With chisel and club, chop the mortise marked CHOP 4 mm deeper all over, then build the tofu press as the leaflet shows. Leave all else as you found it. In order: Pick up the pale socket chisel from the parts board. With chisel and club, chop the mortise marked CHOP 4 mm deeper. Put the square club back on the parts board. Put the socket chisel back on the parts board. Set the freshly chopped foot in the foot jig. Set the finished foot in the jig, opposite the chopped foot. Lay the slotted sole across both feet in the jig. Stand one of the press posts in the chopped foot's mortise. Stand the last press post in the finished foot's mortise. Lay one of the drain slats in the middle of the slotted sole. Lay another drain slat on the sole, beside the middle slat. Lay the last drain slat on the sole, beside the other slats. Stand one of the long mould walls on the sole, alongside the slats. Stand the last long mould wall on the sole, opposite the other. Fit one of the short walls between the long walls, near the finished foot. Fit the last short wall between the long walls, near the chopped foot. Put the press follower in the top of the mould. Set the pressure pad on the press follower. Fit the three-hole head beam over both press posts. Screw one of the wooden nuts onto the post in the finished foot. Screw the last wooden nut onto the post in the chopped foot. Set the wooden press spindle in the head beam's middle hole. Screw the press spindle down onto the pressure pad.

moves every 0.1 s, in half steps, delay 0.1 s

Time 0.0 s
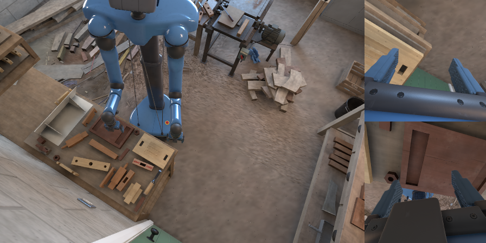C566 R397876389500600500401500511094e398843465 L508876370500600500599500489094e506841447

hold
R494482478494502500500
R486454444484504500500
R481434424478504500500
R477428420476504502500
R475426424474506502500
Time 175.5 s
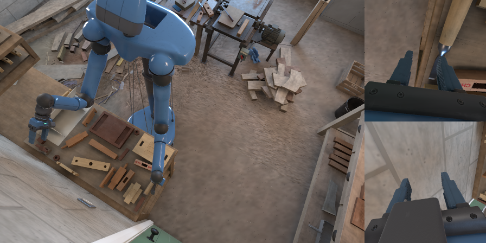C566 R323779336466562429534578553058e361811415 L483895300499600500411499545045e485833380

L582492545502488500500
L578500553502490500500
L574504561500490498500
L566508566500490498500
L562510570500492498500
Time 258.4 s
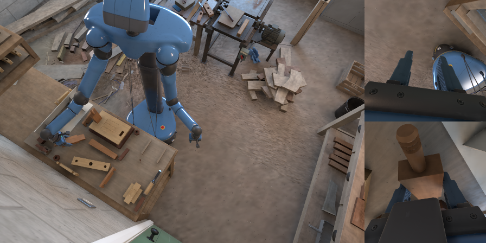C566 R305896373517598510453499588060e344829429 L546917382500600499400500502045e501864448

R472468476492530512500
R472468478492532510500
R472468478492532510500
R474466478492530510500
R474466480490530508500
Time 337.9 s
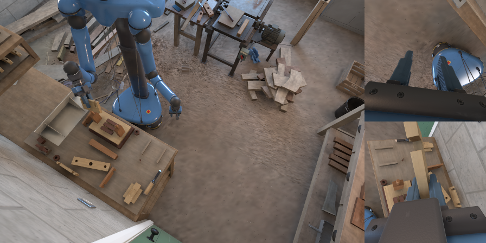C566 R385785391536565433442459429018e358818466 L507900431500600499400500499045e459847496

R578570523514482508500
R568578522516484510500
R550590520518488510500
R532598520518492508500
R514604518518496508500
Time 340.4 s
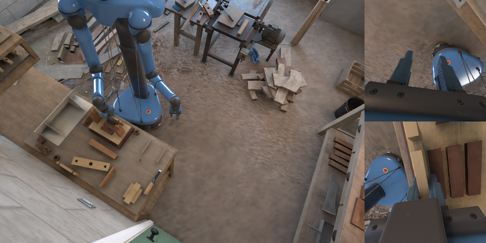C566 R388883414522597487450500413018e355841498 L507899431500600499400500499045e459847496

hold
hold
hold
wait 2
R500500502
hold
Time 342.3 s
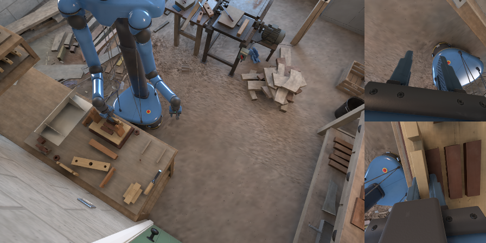C566 R387884414522597487450500413019e355841498 L507899431500600499400500499045e459847496

hold
R500500500
R500496500
R500478500
R500456500
R500434500
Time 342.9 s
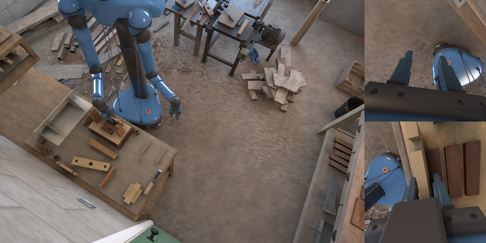C566 R387881414522597487450500413030e355840497 L507899431500600499400500499045e459847496

R500424500
R500450502500500500500
hold
hold
R500500500
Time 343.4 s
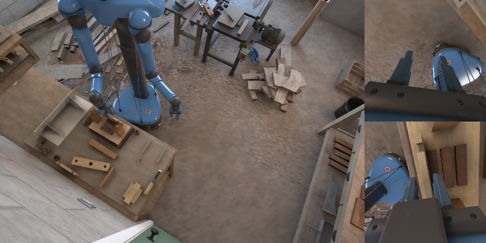C566 R387869414522597487450500413030e356839495 L507900431500600499400500499045e459847496

R496496494500500500510
R472480472498500504500
R444462450498498506500
R428458440498498506500
R420464439498500508500
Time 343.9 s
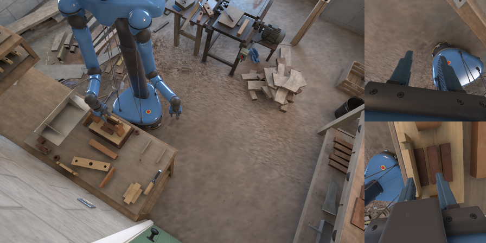C566 R377863405519597486451497413040e354835486 L507899431500600499400500499045e459847496

R416474443498504508500
R412480447498506506500
R408486453496506504500
R406488457496508504500
R404492463498508506500
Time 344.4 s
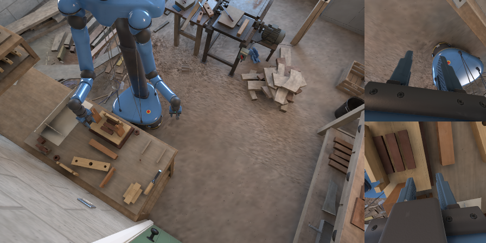C566 R355858392514598484448493415040e348829477 L507900431500600499400500499045e459847496

R402494467498508506500
R400494471498508504500
R398494477498508504500
R398496481498508506500
R396496485498508506500
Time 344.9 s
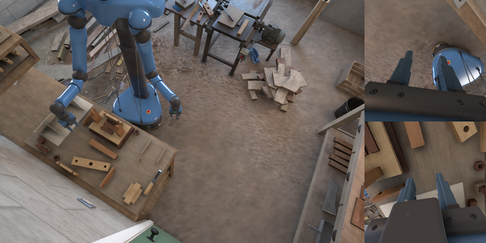C566 R325857383508598481441490420040e335822469 L507900431500600499400500499045e459847496

R396494491498508504500
R404494495498506504500
R440496498498504504500
hold
hold
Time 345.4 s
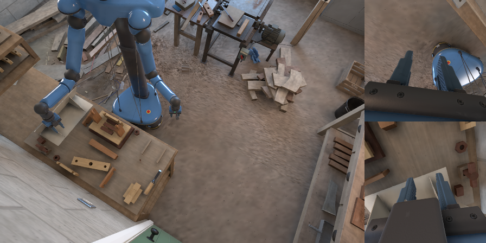C566 R306856382505598480438487423040e327818467 L507899431500600499400500499045e459847496

hold
hold
R500500502
B501502501
B505508505
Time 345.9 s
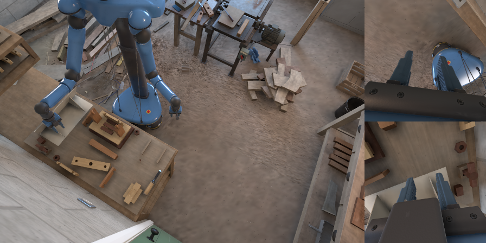C566 R306856382504598479438487423040e327818467 L507899431500600499400500499045e460847496

B511516510
B516524515
B521531519
B525538523
B528543526
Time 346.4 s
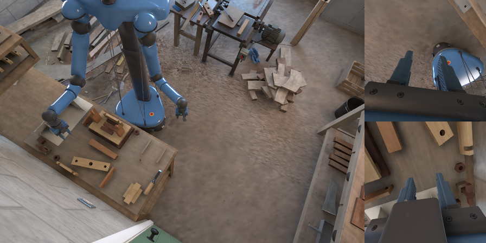C566 R328856364506598480443487419040e343818450 L525899426500600499400500493045e474847487

B530546528
B531548530
B531549530
B531549530
B531547529
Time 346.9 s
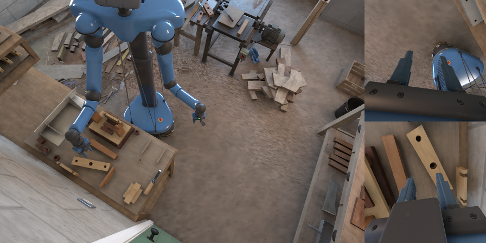C566 R370856334508598481452487413040e376818422 L560899418500600499402500482045e502847473

B528543527
B525538523
B521532520
B516525515
B511517511
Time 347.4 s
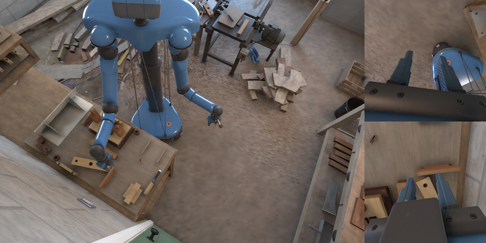C566 R405856315509598482460487409040e402818404 L586900414500600499403500474045e523847465

B506508505
hold
hold
hold
hold
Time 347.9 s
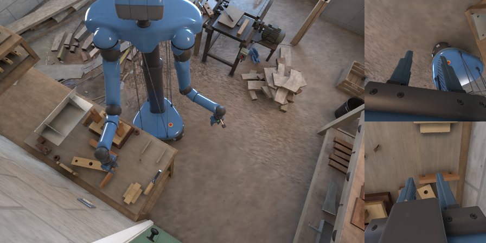C566 R407856313510598481461487409040e405818402 L588899414500600499404500473045e526847464

hold
R498498498
R460490490500502502500
R418482483500504504500
R400478483500504504500
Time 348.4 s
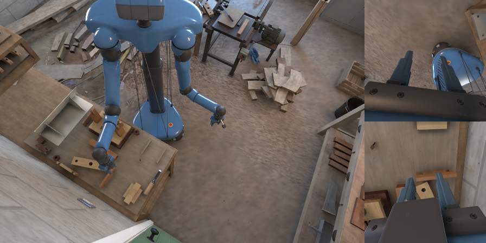C566 R402854312508598481460486409040e404817401 L589900414500600499404500473045e526847464

R400478487500504504500
R402476489498504506500
R402474491500504506500
R404476497500504506500
R402476501500506506500
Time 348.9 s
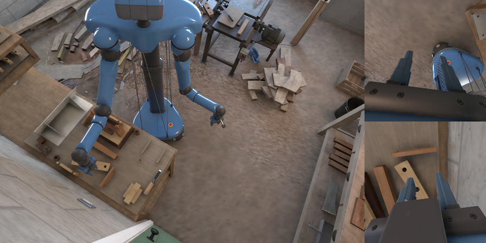C566 R372848309503598481457484411040e389807396 L589900414500600499404500473045e526847464

R402476505500506506500
R402474509500504506500
R402476513502504504500
R404474517502504504500
R406474521502504506500
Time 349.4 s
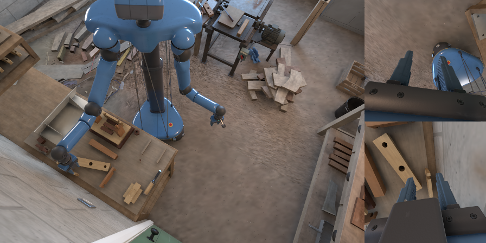C566 R345841312498598482454483413040e376799394 L588899414500600499404500473045e526847464

R408474525502504506500
R408472527502504506500
R406474531502504504500
R408474533502504504500
R416474533502504504500
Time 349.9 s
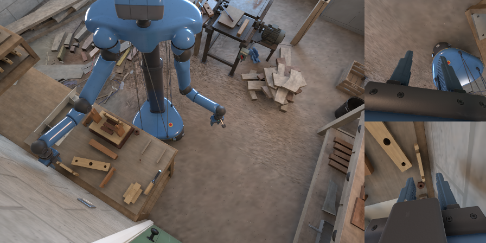C566 R322835319493598484452483414040e367792396 L588900414500600499404500473045e526847464

R450484522
R484494510
hold
hold
hold
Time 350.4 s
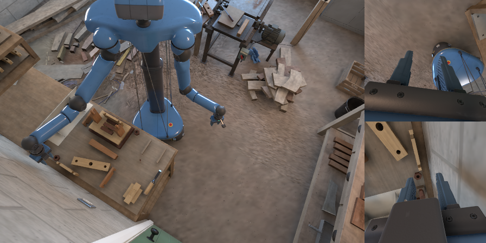C566 R313832322492599485451483415040e361788397 L589900414500600499404500473045e526847464

R500500500
R498502500 L500502500
R500510500e500510500 L500508500e500510500
R500520500e502524500 L500520500e500522500
R502530500e502534500 L500530500e500532500
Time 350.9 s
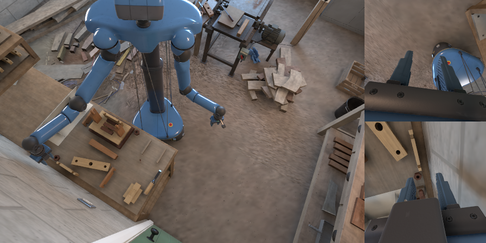C566 R313835323492598485451483415040e361790397 L588902414500600499404500473045e526849464

R500538500e500538500 L500538500e500538500
R500548500e502544500 L500548500e500542500
R500552500e502546500 L500552502e498542500
R500546500e502544500 L500546502e500540500
R500540500e500542500 L500540500e500540500
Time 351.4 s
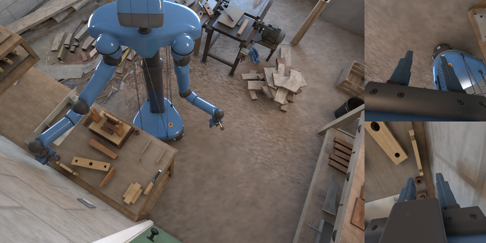C566 R313846322492599485451483415040e361800397 L588913414500600499404500473045e526858464

R500538500e500542500 L500540500e500542500
R500540500e500542500 L500540500e500542500
R500540500e500542500 L500542500e500542500
R500542500e500542500 L500542500e500542500
R500542500e500544500 L500542500e500542500
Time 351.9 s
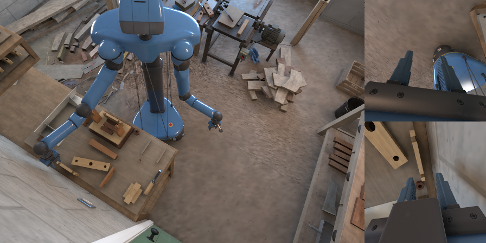C566 R313859322492598485451483415040e361813397 L588926414500600499404500473045e525872464

R500542500e500544500 L500542500e500542500
R500542500e500544500 L500542500e500542500
R500540502e500542500 L500540500e500542500
R500538502e500542500 L500538500e500540500
R500538500e500540500 L500538500e500540500
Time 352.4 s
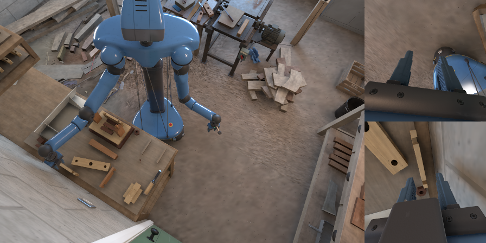C566 R313869322492598485451483415040e361823397 L588937414500600499404500473045e525881464

R500542500e500540500 L500540502e500540500
R500540500e500540500 L500540502e500540500
R500538500e500542500 L500540500e500540500
R500536500e500542500 L500538500e500542500
R500532500e500540498 L500532500e500542500
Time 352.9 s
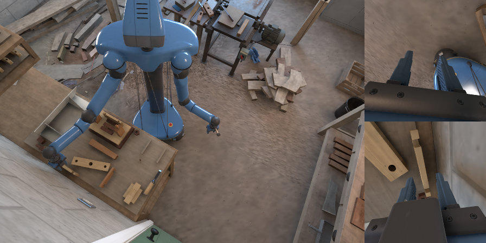C566 R313881322492598485451483415040e361836397 L588949414500600499404500473045e525895464

R500522500e500532498 L500522500e500534500
R500512500e500518500 L500512500e500518500
hold
R500500502
hold
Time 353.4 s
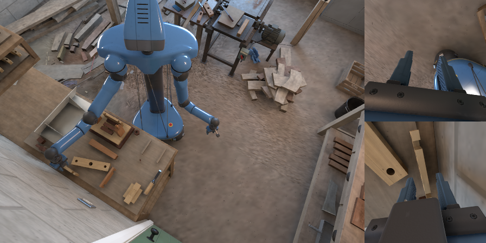C566 R313885322492598485451483415040e361841397 L588952414500600499404500473045e525899464

hold
hold
R496522500
R492544498
R492548498
R494540498500500502500
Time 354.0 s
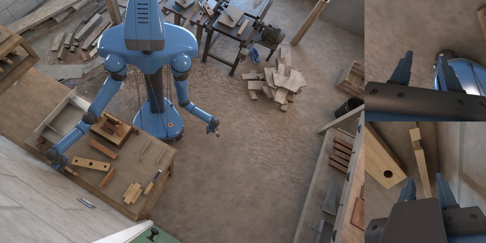C566 R312891322492599485451483415040e361840397 L588952414500600499404500473045e526899464

R498534500
R500528500
R500516500
hold
hold
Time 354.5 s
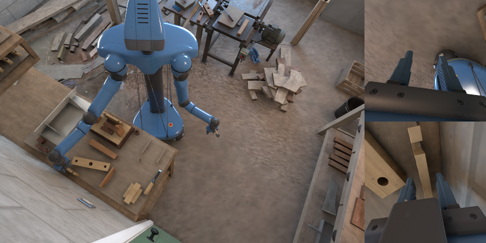C566 R311898322491598485451483415040e361841397 L588952414500600499404500473045e526899464

R500500500500500500460
hold
hold
R500498500
hold
hold
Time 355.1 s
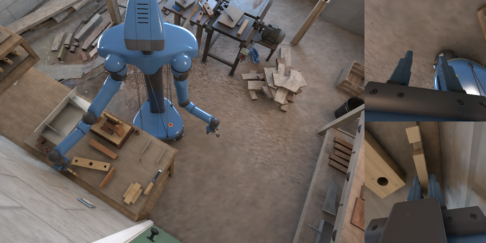C566 R311898322491598485451483415013e361840397 L588952414500600499404500473045e525899464

R500498500
R500490500
R500476500
R500460502
R500452502
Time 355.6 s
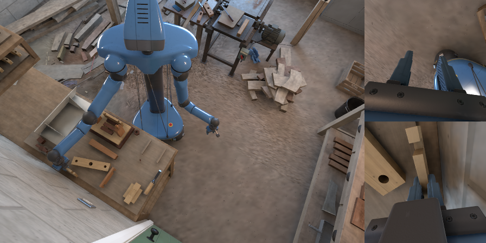C566 R311895322491598485451483415013e361840397 L588952414500600499404500473045e525899464

R502468500
R502488500
hold
hold
hold
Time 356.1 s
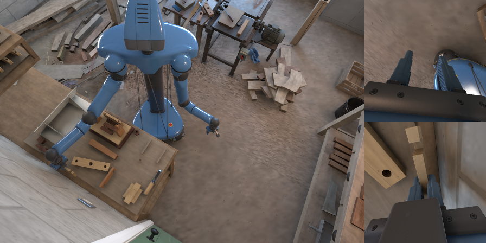C566 R311889322491598485451483415013e360840397 L588952414500600499404500473045e525899464

R500494500 L500494500
R500484500e500486500 L500484500e500484500
R500472502e500472502 L500474500e500470500
R500462502e500464502 L500464502e500460500
R500456502e500460500 L500456502e500460500
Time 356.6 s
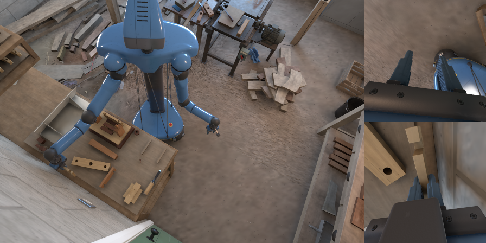C566 R311884322491598485451483415013e360834397 L588946414500600499404500473045e525894464

R500446500e498456500 L502448500e502460500
R500450500e500458500 L502452500e502460500
R500456500e500460500 L500456500e500460500
R500462500e500462500 L500462500e500460500
R500460500e500462500 L500462500e500460500
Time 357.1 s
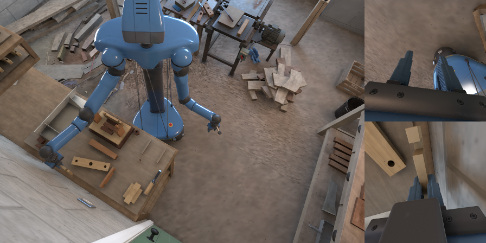C566 R311872322491598485451483415013e360825397 L588935414500600499404500473045e526885464

R500460500e500462500 L500462502e500460500
R500458500e500462500 L500460502e500460500
R500460500e500462500 L500460500e500460500
R500462500e500462502 L500462500e500460500
R500460502e500462502 L500462500e500460500
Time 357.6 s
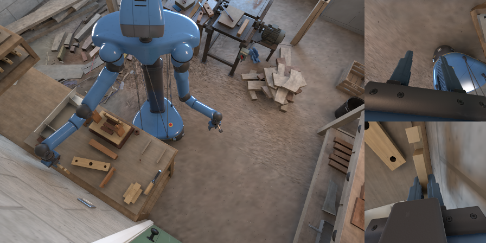C566 R311861322491598485451483415013e360814397 L588924414500600499404500473045e526874464

R500458502e500462500 L500458500e500460500
R500460500e500462500 L500460500e500460500
R500462500e500462500 L500462500e500460500
R500460500e500462500 L500462502e500460500
R500458500e500462500 L500460502e500460500
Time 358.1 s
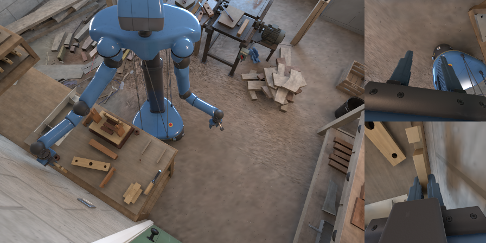C566 R311850322491598485451483415013e360801397 L588912414500600499404500473045e526861464

R500458500e500462500 L500460500e500460500
R500460500e500462500 L500462500e500460500
R500460502e500462500 L500462500e500460500
R502464502e500464502 L500464500e500460500
R500470500e500464502 L500472500e500460500
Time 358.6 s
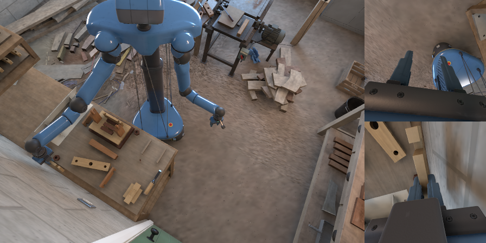C566 R311840322491598485451483415013e360792397 L588903414500600499404500473045e526853464

R500482500e500474502 L500482502e500472500
Le500488500
L500498500
R500496500
hold
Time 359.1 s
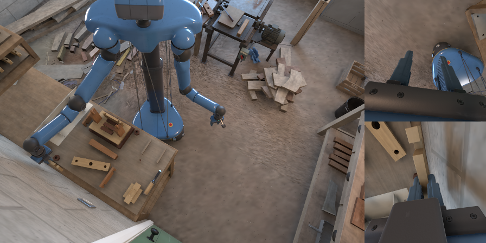C566 R311837322491599485451483415013e360787397 L588900414500600499404500473045e525847464

hold
R542514492500500498500
R584532483502500494500
R602542481504500494500
R600540485506500494500
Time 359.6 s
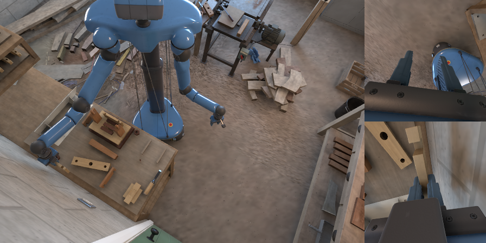C566 R323841319493599486450485415013e365792397 L588899414500600499404500473045e525847464

R598542493506500494500
R598540497504502494500
R598540503504502494500
R598538507506500494500
R598538511506500494500
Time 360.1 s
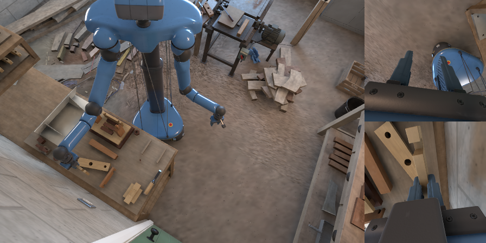C566 R353854318499600492449492414013e381807397 L588899414500600499404500473045e525847464

R600538515506500494500
R600538519506500496500
R598538523506500496500
R594538527506500496500
R594538529508500496500
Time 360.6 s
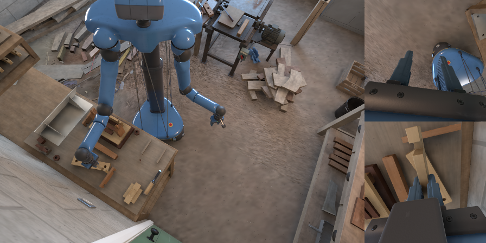C566 R377864323502600497449498414013e392816401 L588900414500600499404500473045e525847464

R594538531508500498500
R594540529
R592544525504500500500
R592548519
R590552509500500502500
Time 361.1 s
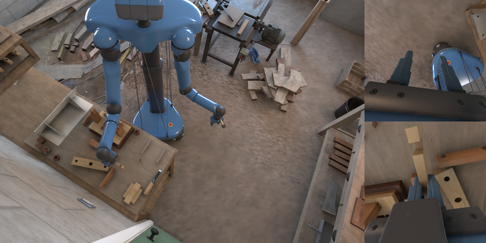C566 R405877330503600502449503414013e406825409 L588900414500600499404500473045e525847464

R586556501
R580554495496498502500
R570550492494496504500
R542530494
R514508498
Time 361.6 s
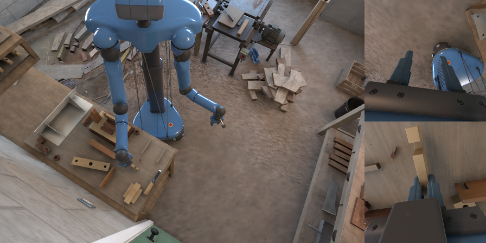C566 R425891330499600500450500413013e415825409 L588900414500600499404500473045e525847464

hold
hold
hold
hold
R500514500
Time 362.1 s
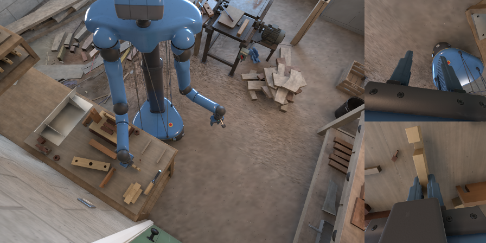C566 R425891330500600499450500413013e415825409 L588899414500600499404500473045e525847464

R500530500
R500530500
R500522500500500500516
hold
hold
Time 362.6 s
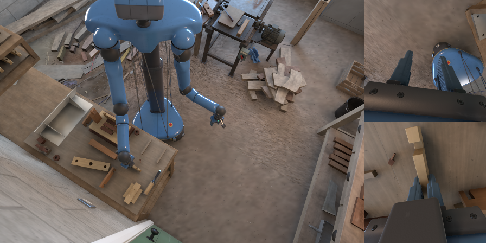C566 R425898330500600500450500413013e415824408 L588899414500600499404500473045e525847464

R500498500
hold
hold
R500496500
R500488500
